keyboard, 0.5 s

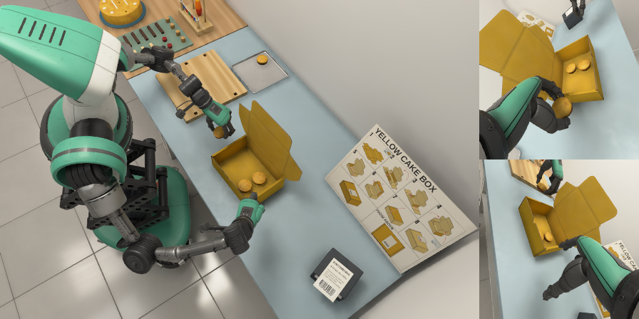R 25 1055 373, 17 98 11, 20 -14 97, 96, tips 15 -12 123, 23 104 125, 6 106 125, -10 40 66, -21 39 60. L -78 1078 714, 5 100 1, -88 4 48, 42, tips 15 -13 124, 24 -70 125, 6 -71 125, -10 -42 57, -22 -41 52. Base. Camera 1965, 0 88 48, 100 1 0

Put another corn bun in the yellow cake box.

L> d77 f50 s59 i3 e15 x15
